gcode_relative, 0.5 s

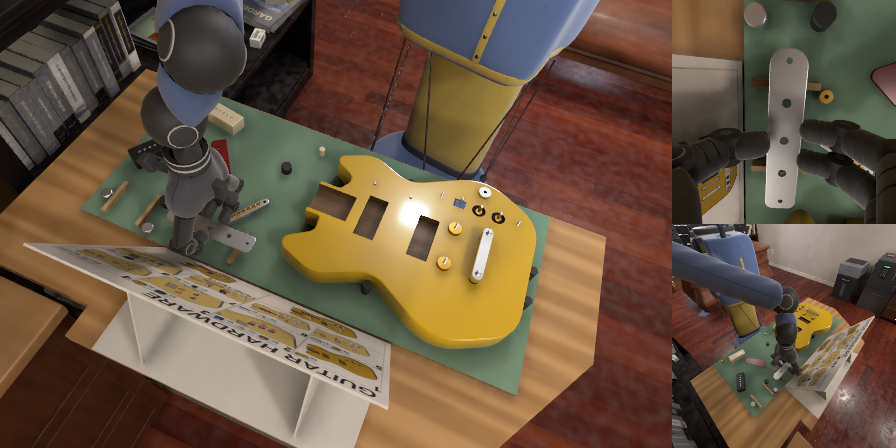R 920 -114 45, 0 0 -100, -98 -21 0, 24, tips 0 -24 159, 15 23 160, -15 23 160. Base. Camera 1154 244 716, -47 -24 -85, -56 82 8

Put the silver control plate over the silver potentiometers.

G91 G1 X-23.1 Y26.8 Z43.6 A0.0 B0.0 C0.0 S9.4
